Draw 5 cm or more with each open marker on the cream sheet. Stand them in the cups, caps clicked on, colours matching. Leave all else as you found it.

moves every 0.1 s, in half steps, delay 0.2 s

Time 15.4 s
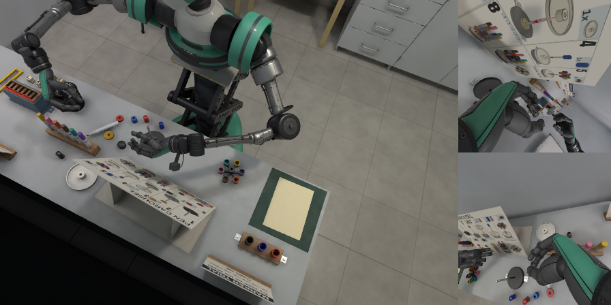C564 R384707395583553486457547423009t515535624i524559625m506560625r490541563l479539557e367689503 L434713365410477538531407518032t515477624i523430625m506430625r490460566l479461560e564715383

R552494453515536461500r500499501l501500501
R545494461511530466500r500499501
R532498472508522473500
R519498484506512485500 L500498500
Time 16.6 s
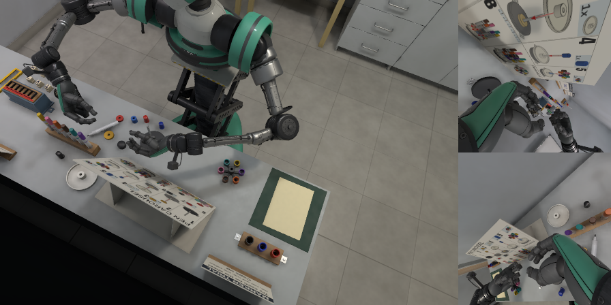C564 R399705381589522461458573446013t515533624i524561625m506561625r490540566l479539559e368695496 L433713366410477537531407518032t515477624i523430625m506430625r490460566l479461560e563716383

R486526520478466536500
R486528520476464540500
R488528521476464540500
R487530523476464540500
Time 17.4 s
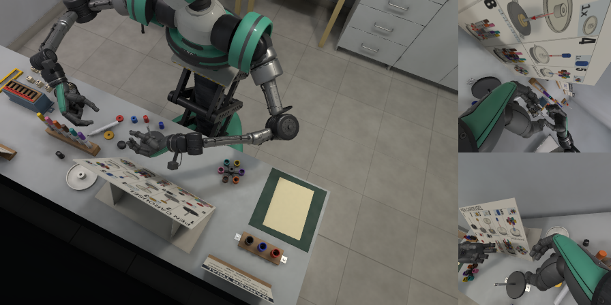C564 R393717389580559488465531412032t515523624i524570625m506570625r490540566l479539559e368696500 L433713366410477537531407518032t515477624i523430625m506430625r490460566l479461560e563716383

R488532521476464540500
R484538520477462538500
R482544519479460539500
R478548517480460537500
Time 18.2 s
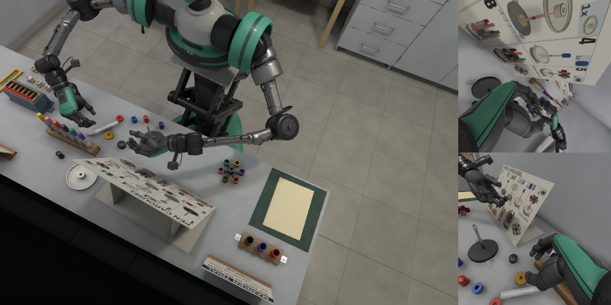C564 R385735398541591499512494401032t515523624i524570625m506570625r490540566l479539559e370697505 L433713366410477537531407518032t515477624i523430625m506430625r490460566l479461560e563716383

R480550518482460536500
R481546516483464534500e501498509
R484536513486472527500e501496509
R490524509491480518500e500496504
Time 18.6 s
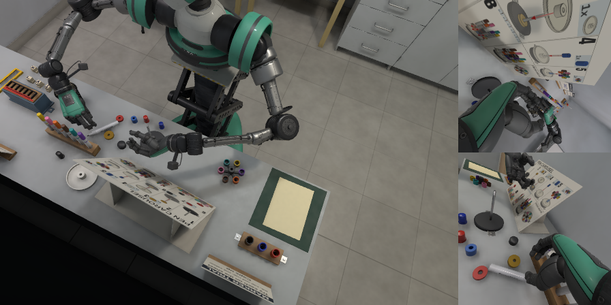C564 R380745401516599495542488410032t515523624i524570625m506570625r490540566l479539559e370698506 L433713366410477537531407518032t515477624i523430625m506430625r490460566l479461560e563716383

hold
R499504502499496504500
hold
hold
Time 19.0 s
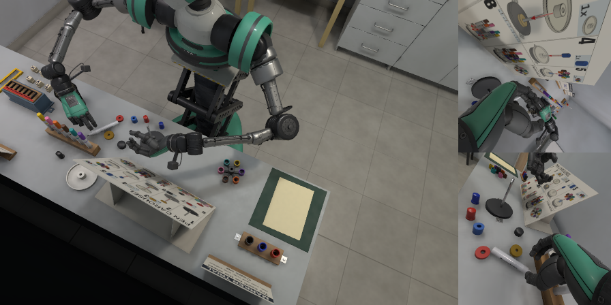C564 R377749403506599491553489416032t515523624i524570625m506570625r490540566l479539559e371697508 L433713366410477537531407518032t515477624i523430625m506430625r490460566l479461560e563716383

hold
R501504498
R501512498500502500500
R500524496
R500534494500502500500
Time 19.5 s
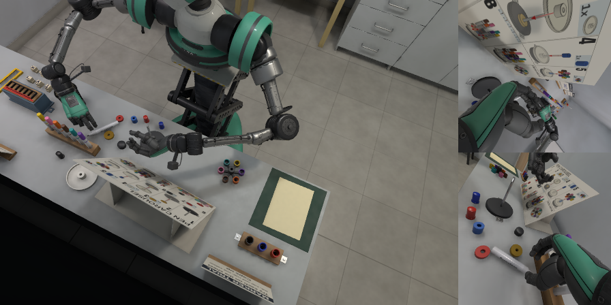C564 R377750402506599491554489416032t515523624i524570625m506570625r490540566l479539559e371698508 L433713366410477537531407518032t515477624i523430625m506430625r490460566l479461560e563716383

R502540494
R502540494
R503534497
R501528498
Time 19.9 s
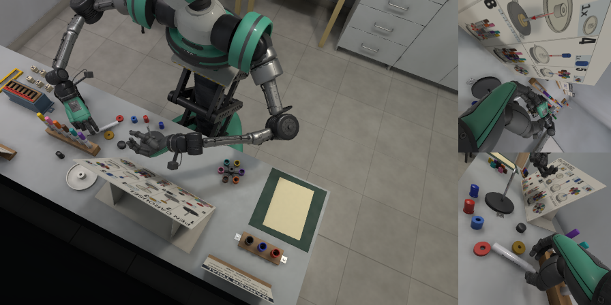C564 R378757401506599491553489416032t515523624i524570625m506570625r490540566l479539559e371701506 L433713366410477537531407518032t515477624i523430625m506430625r490460566l479461560e563716383

R503520499
R503516499
R500510500
R498506499
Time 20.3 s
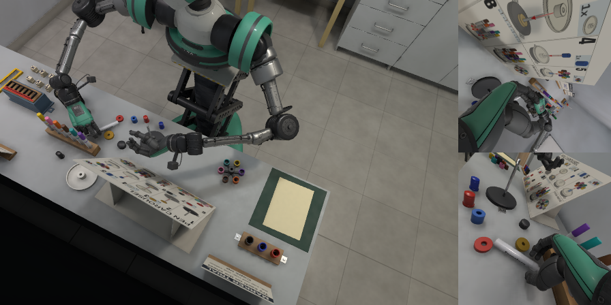C564 R378763401506599491553489416032t515523624i524570625m506570625r490540566l479539559e372704505 L433713366410477537531407518032t515477624i523430625m506430625r490460566l479461560e563716383

R500506500
hold
hold
R500504500t500505500i500494500m500494500
R500502500t500511500i500489500m500489500
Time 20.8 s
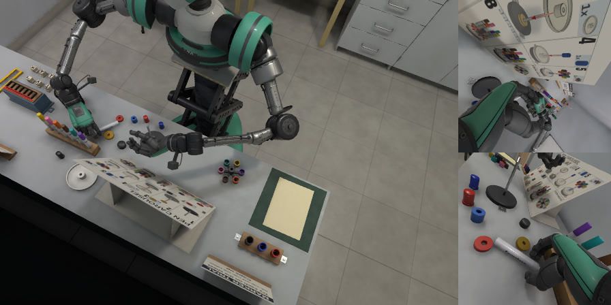C564 R378763401506599491553489416032t515524624i524570625m506570625r490540566l479539559e373704505 L433713366410477537531407518032t515477624i523430625m506430625r490460566l479461560e563716383

Rt500504499i500498499m500498499
Rt500508499i499497499m500497499r500500497l500500498
Rt500507498i499497499m500497498
Rm500496499r500500497l501500497
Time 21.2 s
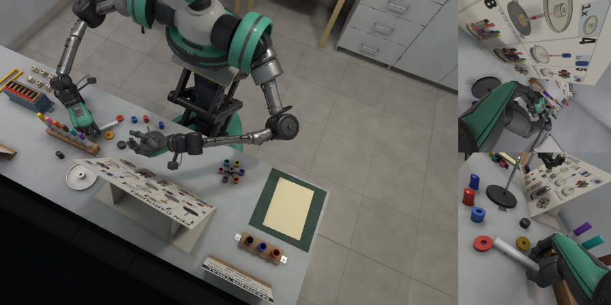C564 R378763401506599491553489416019t515530624i524564625m506564625r490540566l479539559e373704505 L433713366410477537531407518032t515477624i523430625m506430625r490460566l479461560e563716383

Rr500500497
Rl501500498
Rr500500497l500500498
Rl500500498
Rr500501498l500501498
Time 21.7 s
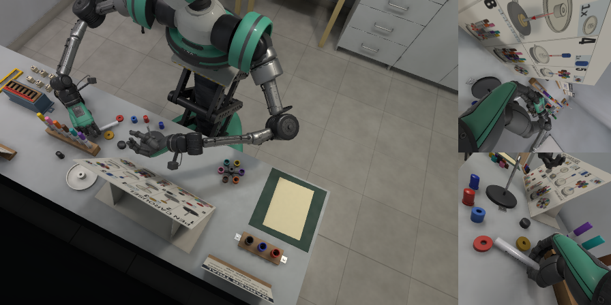C564 R378764401506599491553489416014t515533623i523562625m506562625r490540561l479539555e373705505 L433713366410477537531407518032t515477624i523430625m506430625r490460566l479461560e563716383

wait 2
R499488502r500501499l500501499
R499476504
R496454505
R495438507500502500500r500501499 L497498501496500499500
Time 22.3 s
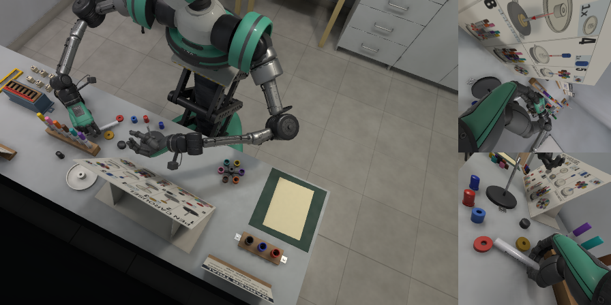C564 R378762401506599491553489416014t515533623i523562625m506562625r490541558l478541553e373704505 L433713366410477537531407518032t515477624i523430625m506430625r490460566l479461560e563716383

R497422507503506503500 L490490505488500493500
R499414508506512507500 L479482509476498489500
R500406504511520511500 L467474513464496482500
R504404500513528511500 L459472517457494479500
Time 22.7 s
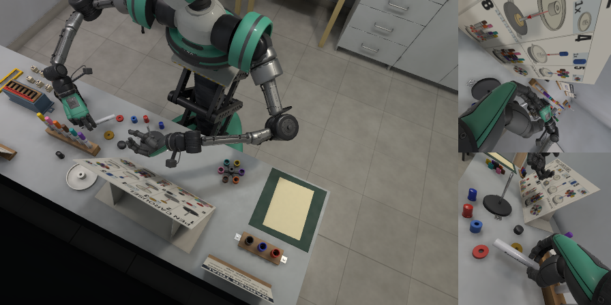C564 R377749402504600491550491414014t515533623i523562625m506562625r490542558l478541552e371698507 L432712366409482538528407523032t515477624i523430625m506430625r490460566l479461560e562715382

R506408483512536509500 L459478517462490481500
R511416466509542504500 L462490516471488487500
R515424444508550497500 L467502513481486493500
R517430427504554491500 L472510513490484498500
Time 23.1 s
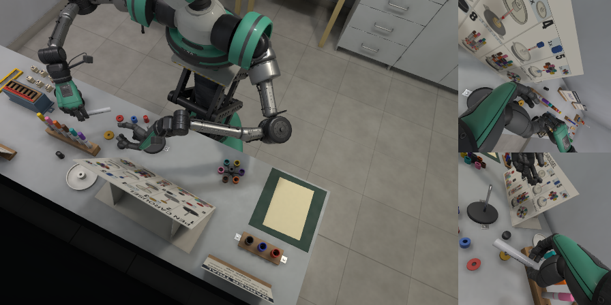C564 R378733402497600498535499406014t515533623i523562625m506562625r490542558l478541552e369692507 L425708369407501537517413546032t515477624i523430625m506430625r490460566l479461560e554711376

R517438421502556488500 L476514512495484502500
R515444427500552489500 L479512511495488502500
R513456443501540492500 L484508509497492501500
R510470463500526496500 L491504507497494501500
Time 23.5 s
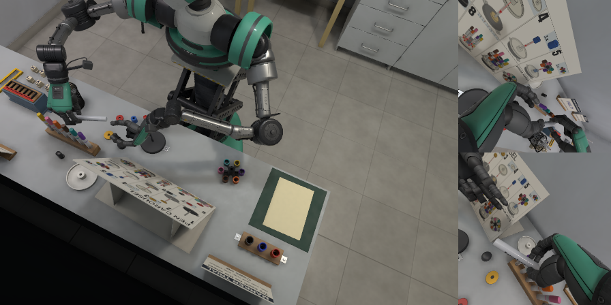C564 R381717387503600502495502400014t515533623i523562625m506562625r490542558l478541552e368697491 L418710372403507525509417556032t515477624i523430625m506430625r490460566l479461560e547713376

R505484482501514498500 L496502505e496500499
R502494494 L499500502500498500500
hold
hold
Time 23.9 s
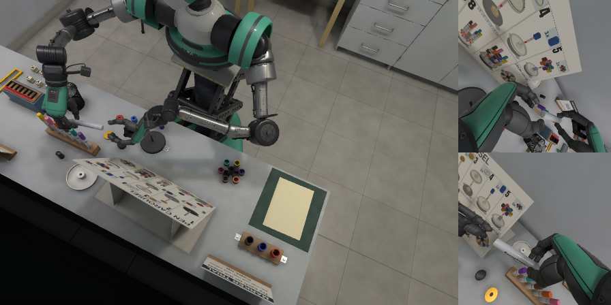C564 R383712380507600501478503402014t515533623i523562625m506562625r490542558l478541552e369698479 L416711373403506522508418557032t515477624i523430625m506430625r490460566l479461560e544715376

hold
L496502500
L490504503499500502500e489516511
R502500501 L483506506500500504500e481526516
R504500500 L477508509502498505500e476532519
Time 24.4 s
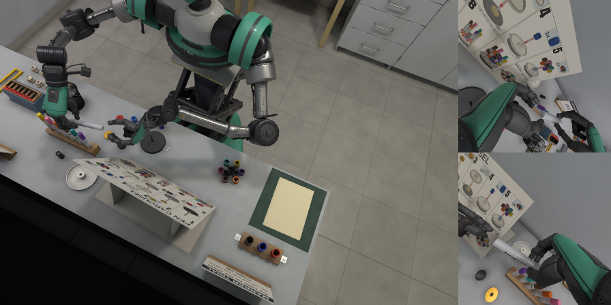C564 R383712380507600501478503402014t515533623i523562625m506562625r490542558l478541552e369698478 L416711373403506522507418557032t515477624i523430625m506430625r490460566l479461560e544715376

R511500498 L474508507e469532520
R519498496 L470506506501498503500t500497500i500503500m501503500e465532525
R528498494 L469502508t500491500i500509500m501508500e465522519
R534498494 L471500508t500497500i500501500m500501500
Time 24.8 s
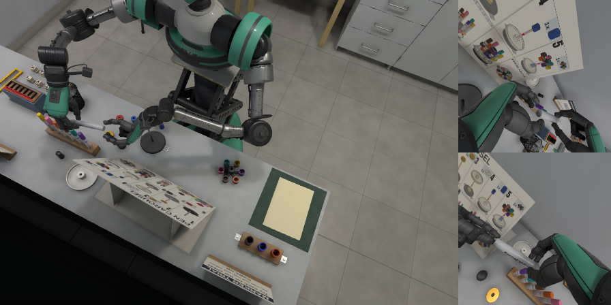C564 R384712380507600502478503402014t515533623i523562625m506562625r490542558l478541552e370699478 L411713374402504521509418556032t515477624i523430625m506430625r490460566l479461560e539720380

R535498492 L473500509t500493499i500503499m500503499r500500498l500499498
R533498493 L474500507t500497500i500505500m500505500r499500500l501500500
R526500495 L479500505t500496500i500504500m500505500
R519500496 L486498503t500497500i500504500m500504500r500500501l500500501
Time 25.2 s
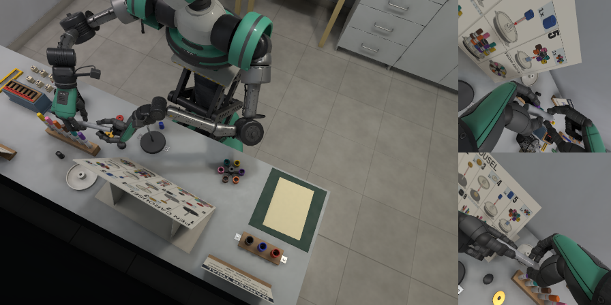C564 R391712378507600501478503402014t515533623i523562625m506562625r490542558l478541552e370699475 L405713375402503521509418556020t515470624i524435625m506435625r490460565l478461559e533723382

Lt500497499i500501499m500501499
Lt500493498i500502499m500503499r500500497l500500498
Rt501504499i500497499 Lt500495498m500502499
Lr500500497l501500497
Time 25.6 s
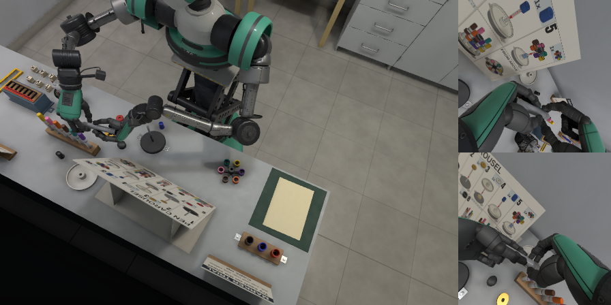C564 R394712377507600501478503402014t515533623i523562625m506562625r490542558l478541552e371700473 L402713376402503521509418556013t515467624i524440625m507439625r490460566l478461560e529724382

Li499502500m499503499r500500497
Rt500502500i500499500m500499500 Lr500500497l501499498
R500502500t499500500i499500500m500501500 Lr500500497l500500498
Rt500499500i500501500 Lt501495499l500500498
Rt500498500i500502500m500502500 Li500502499r500499498l500499498
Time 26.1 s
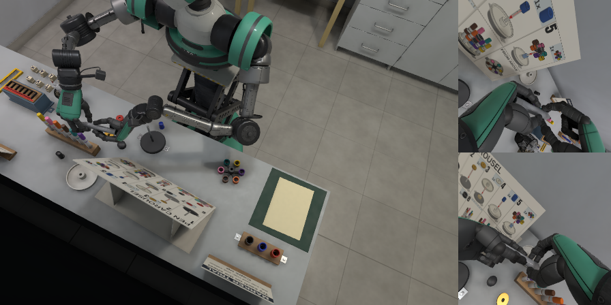C564 R394712377507600501478503402015t515533623i524562625m506562625r490542558l478541552e371700473 L402713376402503521509418556012t515467623i523440625m506439625r490460561l479461556e529724382

Rt500498500i500503500m500503500
Rt500497500i500503500m500503500
R499496502t500493500i500507500m500506500r500499502l500499502 Lt500495499r500499499l500499499
R499488502t500493500m500506500r500497503l500498503
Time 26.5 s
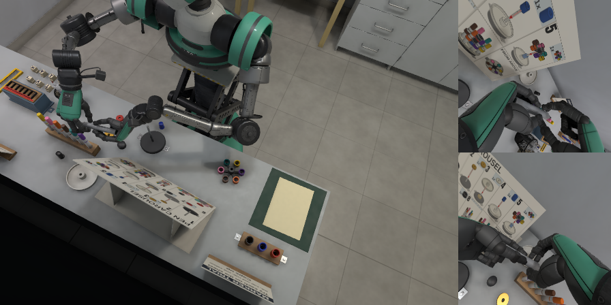C564 R394712377507600501478503402018t515531624i523564625m506564625r490542558l478541552e371700473 L402713376402503520509418556012t516466624i523440625m506439625r490460559l479460554e529724382

R499472502r500499506l500499502 L500500500
R498456499t500497500r500500505l501498503 L503500499500502500500t499495499r500499499
R491452496499498502500t500498501l501499503 L510504495503502499500
R478460491499492504500r500500502 L525510490507504498500
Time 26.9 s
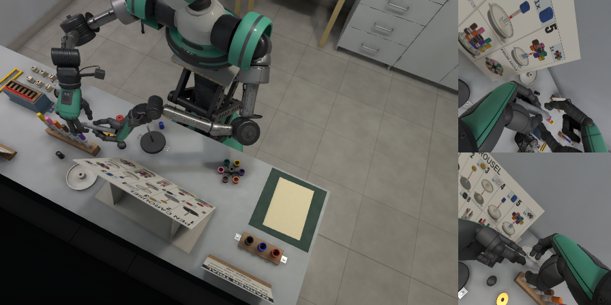C564 R394711378507600501478503402031t515524624i523571625m506571625r490540560l478540555e371699472 L402713376402503521509418556012t516466624i523440625m506439625r490459558l478459553e529724382

R460484487498484506500r500500502l500500502 L541518483512508496500
R440510477495476507500 L555524478517512496500
R425536472495470509500 L563526475519512494500e567486491
R416548468495466509500l500501501 L563526475521512495500e567484493
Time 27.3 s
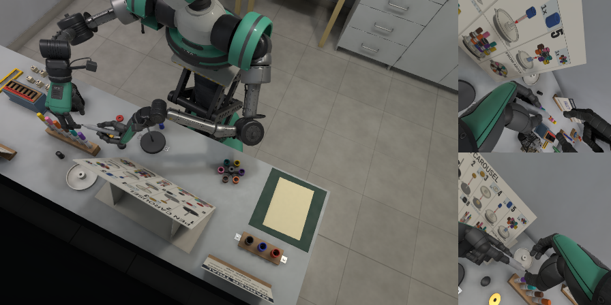C564 R389702376505600501484502401035t515522625i523571625m507572625r490540565l479539558e371696470 L407715374403503524510415552012t515466624i523440625m506439625r490458557l478459552e534723382

R417554471496464509500 L556518476520512499500
R422560475496464509500 L547508484520512503500
R431568485497464507500 L537492488518508509500
R441578497499466504500 L526480495518506515500
